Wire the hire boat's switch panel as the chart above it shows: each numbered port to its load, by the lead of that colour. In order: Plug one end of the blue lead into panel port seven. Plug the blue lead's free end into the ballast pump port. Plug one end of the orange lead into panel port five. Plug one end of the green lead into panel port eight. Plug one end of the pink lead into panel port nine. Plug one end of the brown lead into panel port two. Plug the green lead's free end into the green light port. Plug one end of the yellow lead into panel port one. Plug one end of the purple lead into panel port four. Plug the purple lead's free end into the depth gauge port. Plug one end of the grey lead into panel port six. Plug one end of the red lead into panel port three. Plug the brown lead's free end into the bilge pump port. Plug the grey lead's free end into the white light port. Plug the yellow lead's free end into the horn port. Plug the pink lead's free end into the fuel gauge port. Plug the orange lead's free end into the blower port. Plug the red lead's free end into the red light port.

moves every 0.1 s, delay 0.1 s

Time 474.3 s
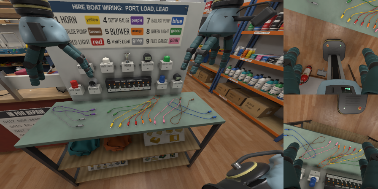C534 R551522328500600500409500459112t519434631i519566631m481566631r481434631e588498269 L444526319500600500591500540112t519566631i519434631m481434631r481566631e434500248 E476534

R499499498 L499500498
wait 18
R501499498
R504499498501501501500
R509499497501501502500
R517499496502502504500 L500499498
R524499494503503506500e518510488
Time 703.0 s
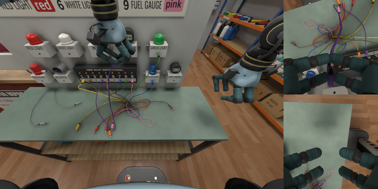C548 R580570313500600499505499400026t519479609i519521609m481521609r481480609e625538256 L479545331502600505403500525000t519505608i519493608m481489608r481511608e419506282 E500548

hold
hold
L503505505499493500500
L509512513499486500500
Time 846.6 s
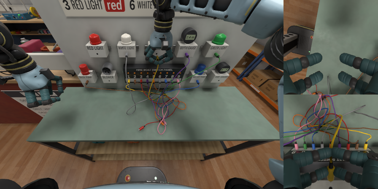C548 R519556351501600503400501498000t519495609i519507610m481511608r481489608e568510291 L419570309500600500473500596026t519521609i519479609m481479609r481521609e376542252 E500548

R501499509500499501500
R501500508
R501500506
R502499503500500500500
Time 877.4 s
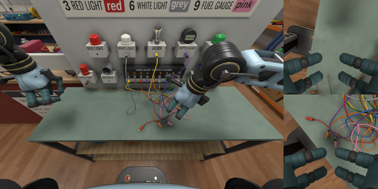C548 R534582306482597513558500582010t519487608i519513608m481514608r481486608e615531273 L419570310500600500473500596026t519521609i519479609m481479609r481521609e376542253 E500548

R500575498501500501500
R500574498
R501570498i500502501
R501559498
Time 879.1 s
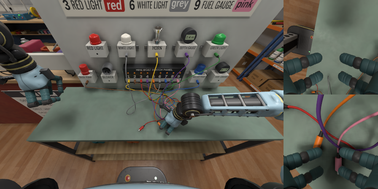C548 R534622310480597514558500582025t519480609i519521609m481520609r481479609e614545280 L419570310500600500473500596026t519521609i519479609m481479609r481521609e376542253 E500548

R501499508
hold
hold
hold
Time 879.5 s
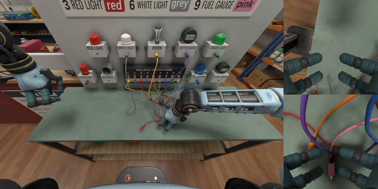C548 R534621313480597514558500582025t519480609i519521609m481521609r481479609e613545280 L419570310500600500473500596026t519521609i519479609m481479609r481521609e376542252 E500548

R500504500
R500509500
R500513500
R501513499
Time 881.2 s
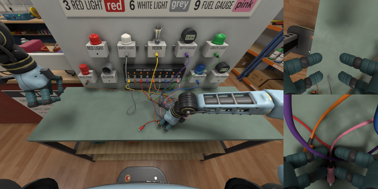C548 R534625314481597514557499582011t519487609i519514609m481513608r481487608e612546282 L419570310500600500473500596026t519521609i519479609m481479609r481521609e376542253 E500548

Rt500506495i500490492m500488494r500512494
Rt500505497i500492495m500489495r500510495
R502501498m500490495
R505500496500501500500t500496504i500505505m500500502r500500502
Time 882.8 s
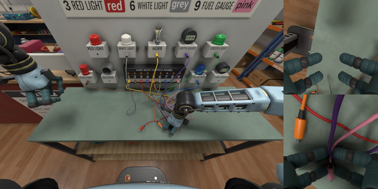C548 R543627308500600500562500579006t519489609i519511609m481512610r481488610e610544284 L419570310500600500473500596026t519521609i519479609m481479609r481521609e376542252 E500548

hold
Rr500503500
Rm500496499
R501502499502499503500r500504499
R500502499505498506500
R498500501508497511500
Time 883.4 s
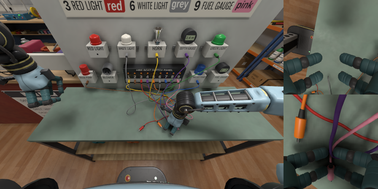C548 R543627308500600501562500579006t519489609i519511609m481512610r481488610e611545284 L419570310500600500473500596026t519521609i519479609m481479609r481521609e376542253 E500548

R496500502511495516500
R494499503513494519500m500496499
R494499503514494520500r500504499
R494499503514494521500
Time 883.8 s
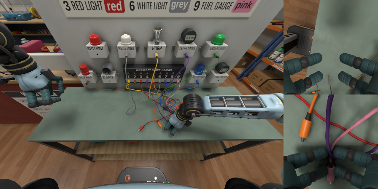C548 R541626309484598511557500582006t519489609i519511609m481512609r481488609e617547276 L419570310500600500473500596026t519521609i519479609m481479609r481521609e376542253 E500548

R494499503514494521500m500495499
R495499503512494520500
R496500503510495516500r500504499
R497501502506497511500
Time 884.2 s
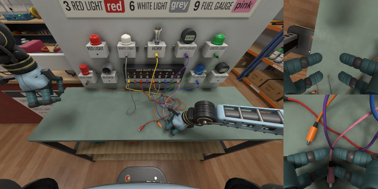C548 R538624310462589523552500586006t519489609i519511609m481511609r481488609e624551264 L419570310500600500473500596026t519521609i519479609m481479609r481521609e376542253 E500548

Rr500505499
R499503500
hold
hold
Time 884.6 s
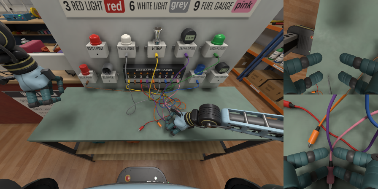C548 R537624311453584526549500587006t519489609i519511609m481511609r481489609e625553260 L419570310500600500473500596026t519521609i519479609m481479609r481521609e376542253 E500548

hold
hold
R503504498500499501500m500496499
R507504496500497500500
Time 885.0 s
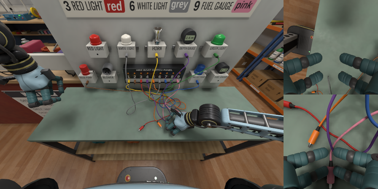C548 R537624311453584527549500587006t519489609i519511609m481511609r481489609e625553260 L419570310500600500473500596026t519521609i519479609m481479609r481521609e376542253 E500548

R513504493500494499500
R519505490499493498500
R521506490498492497500
R520507491497494494500m500496498
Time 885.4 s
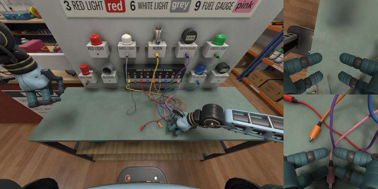C548 R541624309453585524544499590006t519489609i519511609m481511610r481489610e627553255 L419570310500600500473500596026t519521609i519479609m481479609r481521609e377542253 E500548

R516508493494497489500
R512509495492500484500
R509510497491502481500
R507510498491503480500
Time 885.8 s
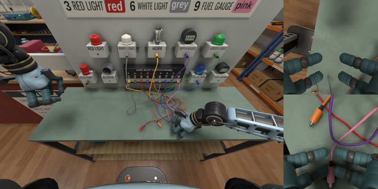C548 R546625307462591517540500592006t519489609i519511609m481512609r481489609e627552256 L419570310500600500473500596026t519521609i519479609m481479609r481521609e377542253 E500548

R507510498490503479500m500495499
R508510497490503479500
R507510497491502482500
R506509497493502487500m500495500
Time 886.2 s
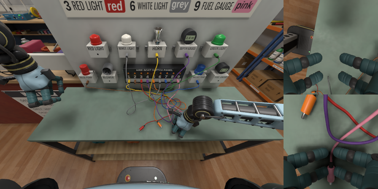C548 R548626306483598508543500590006t519489609i519511609m481512608r481489608e621549270 L419570310500600500473500596026t519521609i519479609m481479609r481521609e377542253 E500548

R505507498496502493500
R504506498498501497500
R504506498
Rm500494500r500505500
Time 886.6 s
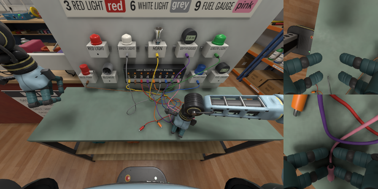C548 R549627306499600501545500589006t519489609i519511609m481512609r481489609e617547277 L419570310500600500473500596026t519521609i519479609m481479609r481521609e377542253 E500548

hold
hold
R503507498t500505500i500495500m500499500r500501500
R503508498m500501500r500501500
R503509498500500500500t500505500i500495500r500500501
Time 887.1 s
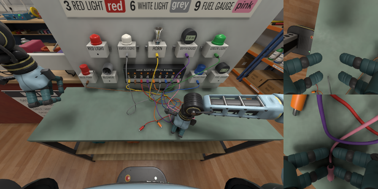C548 R549627306500600500545500589002t519491609i519509609m481512609r481488609e617547277 L419570310500600500473500596026t519521609i519479609m481479609r481521609e377542253 E500548

R503509498t500505501i500496501r500500501
R503509498t500500501i500500501
Rt500502498i500495497m500495498r500505498
Rt500505496i500490493m500490494r500510494
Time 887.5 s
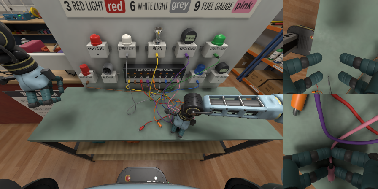C548 R549627306500600501545499590000t519494608i519508608m481513608r481488608e617548278 L419570310500600500473500596026t519521609i519479609m481479609r481521609e377542253 E500548

R503509498t500507494i500488491m500487492r500512492
Rt500507495m500488493
R504507498i500489493
R507502497r500511494
R512498497
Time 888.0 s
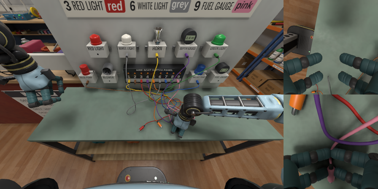C548 R549628306500600501545499590000t519494607i519507607m481511606r481489606e616548278 L419570310500600500473500596026t519521609i519479609m481479609r481521609e377542253 E500548

R521493496
R528489496500501501500
R536488495500502500500
R543489495500503500500t500507495i500489492
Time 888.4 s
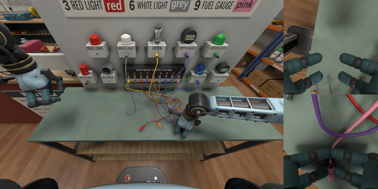C548 R555626305499600500545500589000t519494608i519507608m481511608r481489608e620548271 L419570310500600500473500596026t519521609i519479609m481479609r481521609e376542252 E500548

R547491495500503499500
R549491496500504500500
R549491498499507499500
R550489500499510499500
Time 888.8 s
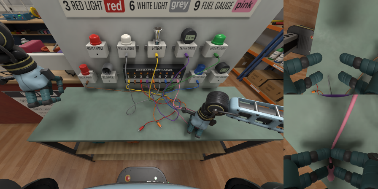C548 R570622304499600501548500588000t519494608i519507608m481511608r481489608e627551254 L419570310500600500473500596026t519521609i519479609m481479609r481521609e376542253 E500548

R550488503499513499500
R549486504500515499500
R549486505500516499500
R548486505500516499500e500508478
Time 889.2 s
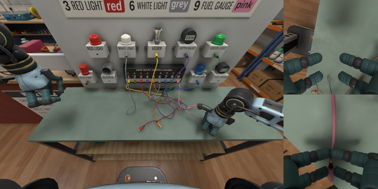C548 R586618305499600500559501580000t519494608i519507608m481511608r481489608e629554241 L419570310500600500473500596026t519521609i519479609m481479609r481521609e376542253 E500548

R541489504500514499500e500507484
R532491502500511499500e499507490
R519495501
hold
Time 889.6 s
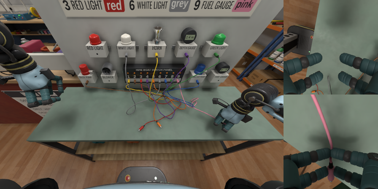C548 R601614306499600500572501569000t519494608i519506608m481511608r481489608e629556235 L419570310500600500473500596026t519521609i519479609m481479609r481521609e376542253 E500548

hold
R501500499
R501500499500500500500
hold
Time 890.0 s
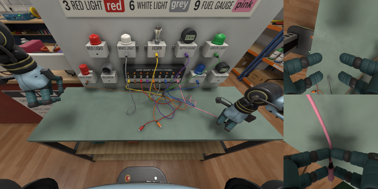C548 R603613307500600500574500568000t519494608i519506608m481511608r481489608e629557234 L419570310500600500473500596026t519521609i519479609m481479609r481521609e376542253 E500548

hold
R500499499
R499497501500504500500
R498491505500512500500
R496482511500525500500
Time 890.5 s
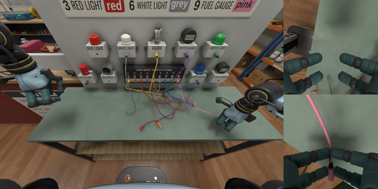C548 R603613307500600500574500568000t519494608i519506608m481511608r481489608e629557234 L419570310500600500473500596026t519521609i519479609m481479609r481521609e376542253 E500548

R495471518500542500500
R494464522500555500500
R496463522500564499500
R499468519500567499500
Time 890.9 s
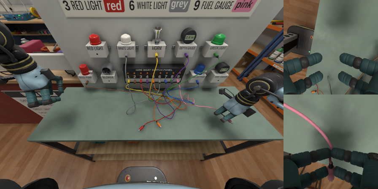C548 R602605312500600500595501531000t519494608i519506608m481511608r481489608e629553240 L419570310500600500473500596026t519521609i519479609m481479609r481521609e376542253 E500548

R502476514500568500500
R505482510500568500500
R506485507500568500500
R505487505500568499500r500512492
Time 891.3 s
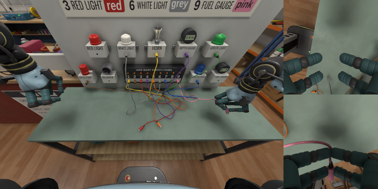C548 R602597317500600500593500463000t519494608i519506608m481511608r481489608e628550246 L419570310500600500473500596026t519521609i519479609m481479609r481521609e376542252 E500548

R505488504500568499500
R505489503500568499500
R507492503500569500500
R507495503500569500500
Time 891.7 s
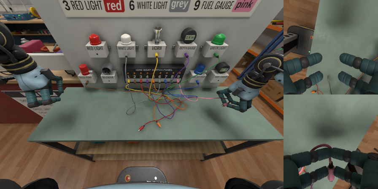C548 R604592320500600500529500404000t519494608i519506608m481511608r481489608e628549248 L419570310500600500473500596026t519521609i519479609m481479609r481521609e376542253 E500548

R508498504500568500500
R507498505500567499500
R506499507500566499500e499495506 Le501500501
R507500511500561499500e497493508
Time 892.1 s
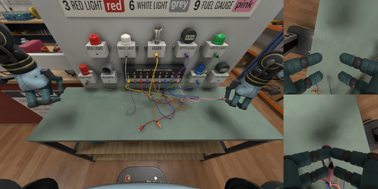C548 R606591321499600500460500409000t519494608i519506608m481511608r481489608e628549249 L419570310500600500473500596026t519521609i519479609m481479609r481521609e376542253 E500548

R511503516501552500500
R516506522501542500500
R520508526502533500500
R522509529502527500500
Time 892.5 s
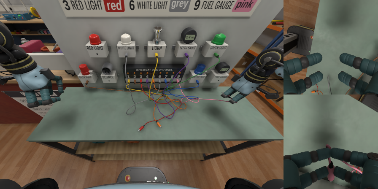C548 R610591327500600500408500461000t519494608i519506608m481511608r481489608e627546253 L419570310500600500473500596026t519521609i519479609m481479609r481521609e376542253 E500548

R522510530502523500500
R520511531502519500500r500512491
R517511531502514500500
R513511531502509499500
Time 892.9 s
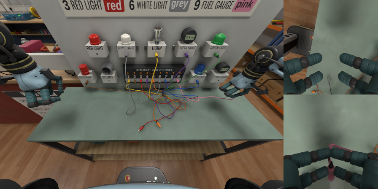C548 R617595337499600501401499489000t519494608i519506608m481511608r481489608e624544260 L419570310500600500473500596026t519521609i519479609m481479609r481521609e376542253 E500548

R509509530502505499500
R506507527501503499500
R503505521
R502502514
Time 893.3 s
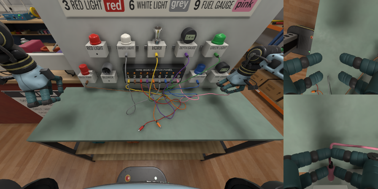C548 R621598348499600502400500499000t519494608i519506608m481511608r481489608e620543270 L419570310500600500473500596026t519521609i519479609m481479609r481521609e376542253 E500548

hold
hold
hold
R499499499501500500500
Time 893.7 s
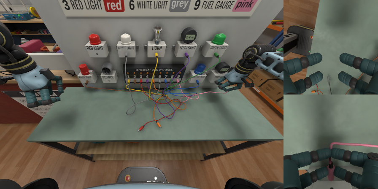C548 R621599351500600502400500499000t519494608i519506608m481511608r481489608e618543273 L419570309500600500473500596026t519521609i519479609m481479609r481521609e376542252 E500548

hold
hold
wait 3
R500500501
R500499505
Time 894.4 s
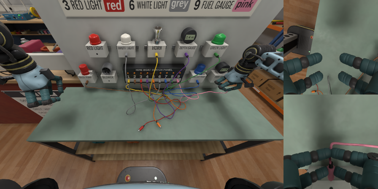C548 R621599351500600503400500499000t519494608i519506608m481511608r481489608e618543273 L419570309500600500473500596026t519521609i519479609m481479609r481521609e376542253 E500548

R500499509499500500500
R499499511
R499499509
R500499506e493497508
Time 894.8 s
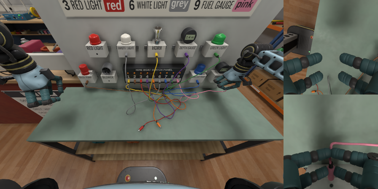C548 R621599354500600502400500499000t519494608i519506608m481511608r481489608e616543276 L419570309500600500473500596026t519521609i519479609m481479609r481521609e376542253 E500548

Re496497504
hold
hold
hold
R499499500
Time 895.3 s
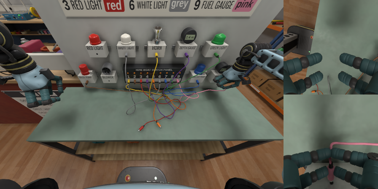C548 R621599356500600502400500499000t519494608i519506608m481511608r481489608e614542278 L419570309500600500473500596026t519521609i519479609m481479609r481521609e376542252 E500548

hold
R499499501
R499499502
R499499503
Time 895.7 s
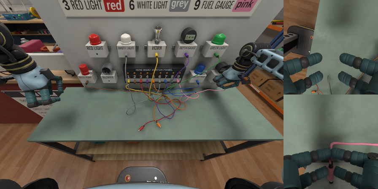C548 R621599356500600502400500499000t519494608i519506608m481511608r481489608e614542279 L419570309500600500473500596026t519521609i519479609m481479609r481521609e376542252 E500548

R499499503r500510493
Rt500508495i500489492m500494497
Rr500506497
hold
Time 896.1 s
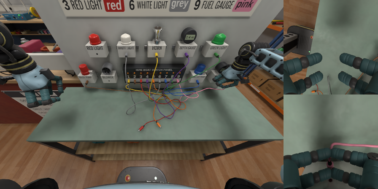C548 R621599357500600502400500499000t519494608i519506608m481506605r481495605e613542280 L419570309500600500473500596026t519521609i519479609m481479609r481521609e376542252 E500548

Ri500488491m500493496r500506496
Rm500493495r500507495
Rt500508494
R500499498
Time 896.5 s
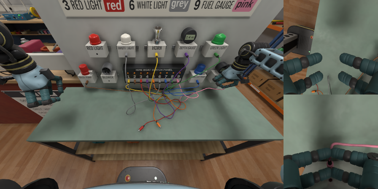C548 R621599357500600502400500499000t519495608i519506609m481506606r481495606e613542280 L419570309500600500473500596026t519521609i519479609m481479609r481521609e376542252 E500548

R500500494
R500500488
R499501480500501500500
R498504472500503500500
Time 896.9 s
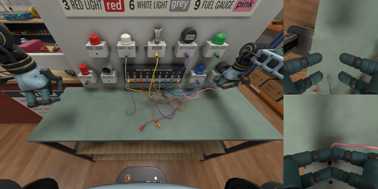C548 R621599356500600502400500499000t519495608i519506609m481506606r481495606e614542278 L419570309500600500473500596026t519521609i519479609m481479609r481521609e376542252 E500548

R495509463499506500500
R493514457499509500500
R490519454498512500500
R488523455498516501500
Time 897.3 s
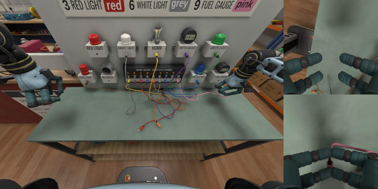C548 R620601345501600502400501505000t519495608i519506609m481506606r481495606e621544267 L419570309500600500473500596026t519521609i519479609m481479609r481521609e376542252 E500548

R486529458499521501500
R485532463499524501500
R486533470499522501500
R489531478499517501500
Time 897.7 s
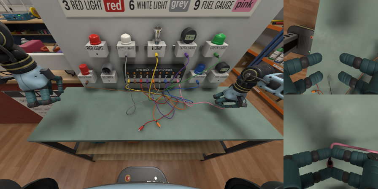C548 R615612330501600501405501530000t519495608i519506608m481506606r481495606e626549255 L419570310500600500473500596026t519521609i519479609m481479609r481521609e376542253 E500548

R494527488
R497522494
R500516498
R500511499500501500500
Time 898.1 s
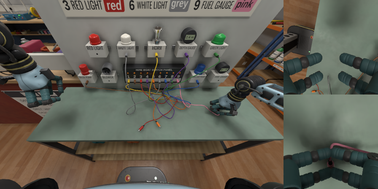C548 R613621326501600500409500541000t519495608i519506608m481506606r481495606e627551252 L419570310500600500473500596026t519521609i519479609m481479609r481521609e376542253 E500548

hold
Rm500494496r500506496
Rt500505497i500492495m500497499r500503499
Rt500504498i500494496m500499500r500501500
